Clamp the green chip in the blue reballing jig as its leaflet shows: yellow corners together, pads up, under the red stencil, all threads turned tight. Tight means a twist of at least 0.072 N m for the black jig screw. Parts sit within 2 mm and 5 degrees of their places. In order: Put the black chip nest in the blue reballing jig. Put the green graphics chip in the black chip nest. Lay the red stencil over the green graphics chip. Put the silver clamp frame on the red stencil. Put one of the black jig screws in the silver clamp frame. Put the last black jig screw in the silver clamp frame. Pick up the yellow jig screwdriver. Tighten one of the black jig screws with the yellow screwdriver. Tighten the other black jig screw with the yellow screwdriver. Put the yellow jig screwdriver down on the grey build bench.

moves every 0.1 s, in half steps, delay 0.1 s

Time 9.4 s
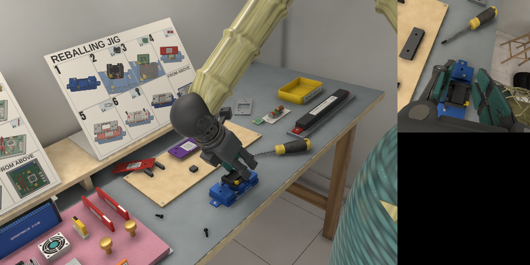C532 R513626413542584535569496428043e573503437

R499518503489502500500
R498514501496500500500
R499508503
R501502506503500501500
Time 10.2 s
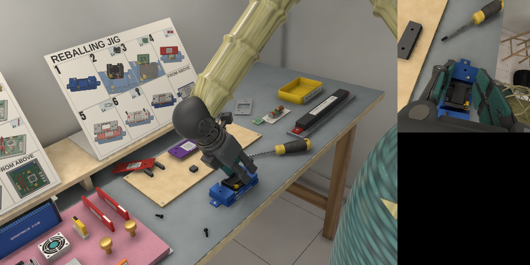C532 R513630414541584536569498427043e569503436

R501506497e493496488
hold
hold
R499506498499500498511
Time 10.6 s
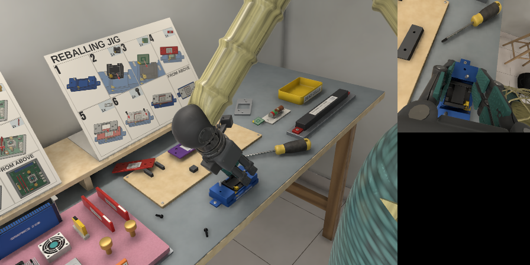C532 R513630413542582540568501427043e566499430

hold
hold
R500500500498500501500
R500498500
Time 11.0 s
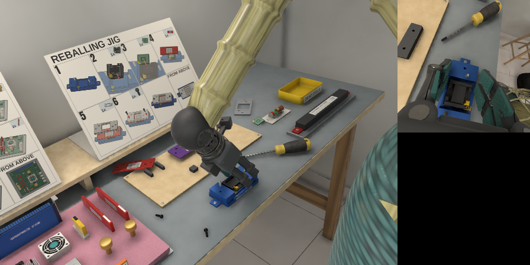C532 R513631413542581540568500427054e565499430

R501486502500498500500
R503470507500494500500
R513468525498482501500
R521478545497470499497
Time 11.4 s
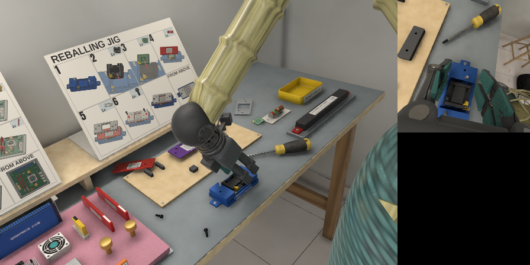C532 R513628414541582540570500429054e568498430

R525486559499466498500
R524490562499466498500
R525492559499464498500e574504531
R528494562499464498497
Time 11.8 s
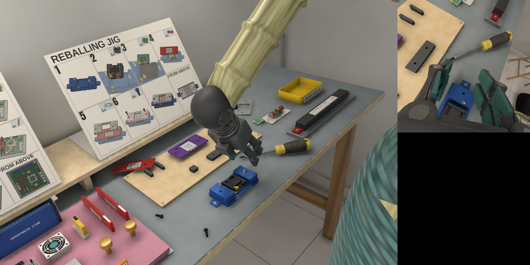C532 R518624426531582547585498448051e582496434

R528496562499464498500
R526498561500464500500
R526498561500464500500
R527498563499464498495
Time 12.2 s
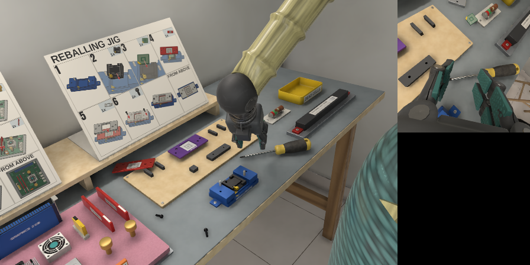C532 R525623440518583553596496473048e600498441

R526498561501464497500
R526500561502464499500
R526500561500466500500
R528502562499466498500
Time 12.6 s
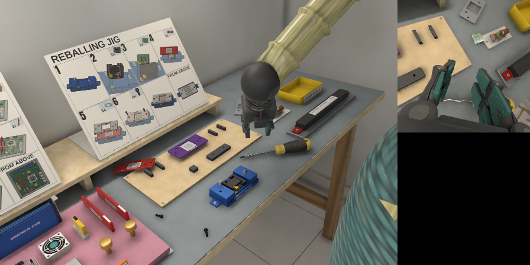C532 R531623454504583556600495501043e621502445

R527504563501464497500
R527504563501464497500
R526506561502464499500
R526506561502464499500
